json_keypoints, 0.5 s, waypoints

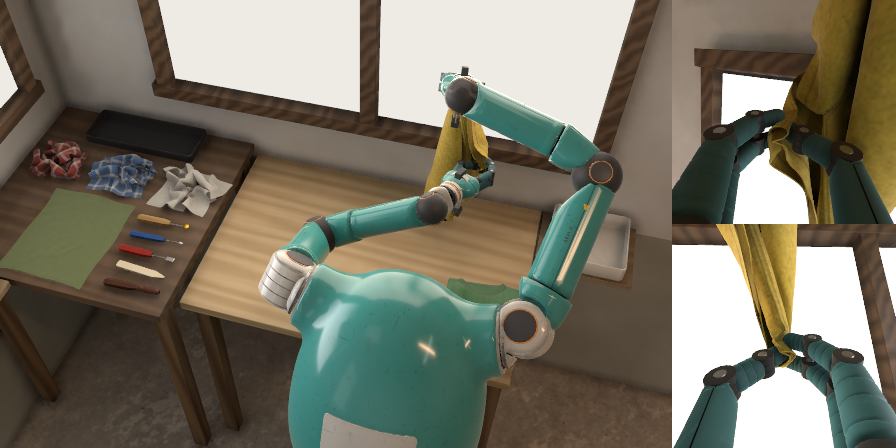R 598 7 1276, 84 13 -53, -13 99 4, 0, tips 0 -5 142, 12 7 144, -12 6 144. L 583 -73 1053, 92 -35 -18, 34 94 -8, 0, tips 0 3 141, 12 -8 144, -12 -8 144. Base. Camera -830 -171 2407, 63 21 -75, 30 -95 -2
{"right": {"points": [497.5, -8.7, 1339.6, 599.4, -2.6, 1275.8, 596.8, 17.3, 1276.6], "thumb": [0.0, -4.7, 141.5], "index": [11.5, 7.0, 144.4], "middle": [-11.5, 5.9, 144.4]}, "left": {"points": [473.1, -30.5, 1074.6, 586.8, -63.2, 1051.9, 580.0, -81.9, 1053.6], "thumb": [0.0, 3.4, 141.4], "index": [11.5, -7.6, 144.4], "middle": [-11.5, -8.1, 144.5]}, "base": [0.0, 0.0, 0.000]}

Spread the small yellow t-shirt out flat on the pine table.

{"right": {"points": [502.3, -12.8, 1341.6, 597.6, 3.0, 1269.8, 597.6, 21.8, 1276.6], "thumb": [0.0, 8.7, 134.4], "index": [11.5, -4.4, 138.7], "middle": [-11.5, -4.8, 138.8]}, "left": {"points": [435.9, -49.9, 1107.8, 547.6, -80.0, 1074.1, 541.8, -98.8, 1077.9], "thumb": [0.0, -9.8, 133.8], "index": [11.5, 4.5, 138.9], "middle": [-11.5, 4.2, 138.8]}}
